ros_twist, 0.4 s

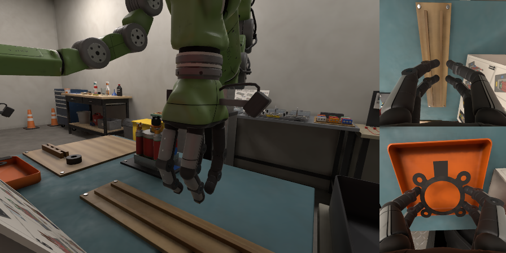R 608 -249 62, 0 0 -100, 2 100 0, 82, tips 18 -50 147, 18 48 146, -18 48 146, -18 -49 146. L 464 300 125, 0 0 -100, 100 -1 0, 12, tips 18 14 147, 18 -14 147, -18 -14 147, -18 14 147. Base. Camera 682 432 263, -82 -54 -20, -55 83 3

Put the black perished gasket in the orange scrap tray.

right_twist: {linear: {x: -0.023, y: -0.001, z: -0.032}, angular: {x: 0.00, y: 0.00, z: 0.00}}
right_gripper: {position: 0.067}
right_thumb: {thumb_x: 0.000, thumb_y: 0.000, thumb_z: 0.000}
right_index: {index_x: 0.000, index_y: 0.000, index_z: 0.000}
right_middle: {middle_x: 0.000, middle_y: 0.000, middle_z: 0.000}
right_ring: {ring_x: 0.000, ring_y: 0.000, ring_z: 0.000}
left_twist: {linear: {x: 0.000, y: 0.000, z: 0.000}, angular: {x: 0.00, y: 0.00, z: 0.00}}
left_gripper: {position: 0.012}
left_thumb: {thumb_x: 0.000, thumb_y: 0.000, thumb_z: 0.000}
left_index: {index_x: 0.000, index_y: 0.000, index_z: 0.000}
left_middle: {middle_x: 0.000, middle_y: 0.000, middle_z: 0.000}
left_ring: {ring_x: 0.000, ring_y: 0.000, ring_z: 0.000}
cmd_vel: {linear: {x: 0.000, y: 0.000}, angular: {z: 0.000}}
